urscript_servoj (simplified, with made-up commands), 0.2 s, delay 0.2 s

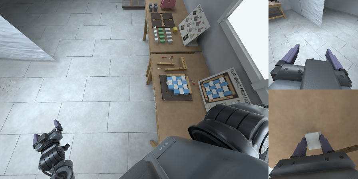R joints -50 58 -88 85 51 -16 -65, -309 -400 69, 0 0 -100, -72 -70 0, 47. L joints -21 25 5 130 10 -50 12, 484 392 356, 86 25 -44, 20 -96 -17, 94. Torso joints 579. Base. Head -36 69. Camera 205 -33 926, 29 -21 -93, -59 -81 0
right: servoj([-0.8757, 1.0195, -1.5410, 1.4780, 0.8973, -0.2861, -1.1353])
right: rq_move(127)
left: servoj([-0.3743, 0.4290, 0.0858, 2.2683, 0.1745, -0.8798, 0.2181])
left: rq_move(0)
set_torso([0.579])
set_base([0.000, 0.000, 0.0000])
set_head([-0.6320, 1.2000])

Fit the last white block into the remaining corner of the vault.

right: servoj([-0.8424, 1.2208, -1.5255, 1.7455, 0.8648, -0.3487, -1.1940])
right: rq_move(154)
set_base([0.000, 0.000, 0.0001])
